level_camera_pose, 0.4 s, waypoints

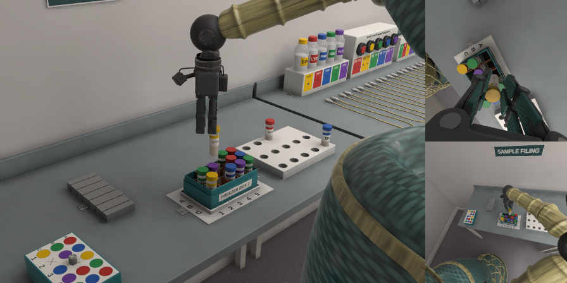R -3 478 1068, 0 100 -1, 4 1 100, 27. Base. Camera 669, 1 44 90, 100 -3 0
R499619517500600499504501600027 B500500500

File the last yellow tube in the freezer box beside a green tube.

R499632517500600499504501600021
